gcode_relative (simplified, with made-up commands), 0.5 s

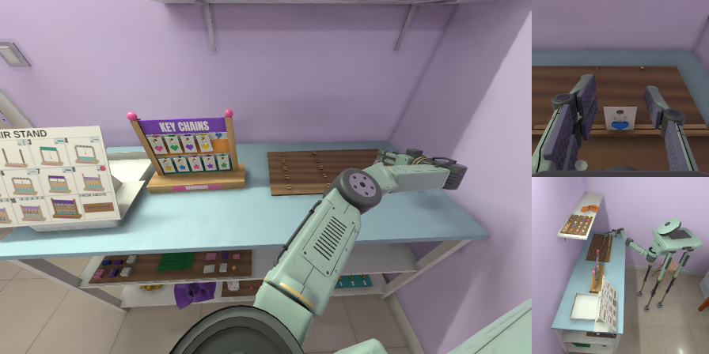R 632 -734 128, 89 -29 -34, -31 -95 0, 53. Base. Head -21 42. Camera 234 -30 552, 70 -27 -66, -35 -94 0

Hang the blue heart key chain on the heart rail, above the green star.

G91 G1 X4.0 Y-1.9 Z-24.2 A0.1 B0.0 C-0.6 S52.6
